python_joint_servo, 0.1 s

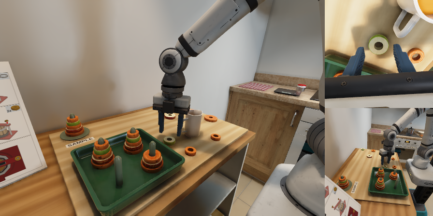R joints -24 13 121 0 47 84, 441 168 58, -1 0 -100, -87 -50 1, 50. Torso joints 457. Base. Camera 120 501 306, 69 -63 -34, -66 -75 4
arm.servo_j([-0.414, 0.219, 2.112, 0.007, 0.819, 1.462])
arm.gripper.move(0.050)
torso.move(0.457)
base.move(0.000, 0.000, 0.000)

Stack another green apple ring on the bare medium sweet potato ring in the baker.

arm.servo_j([-0.414, 0.221, 2.115, 0.001, 0.813, 1.466])
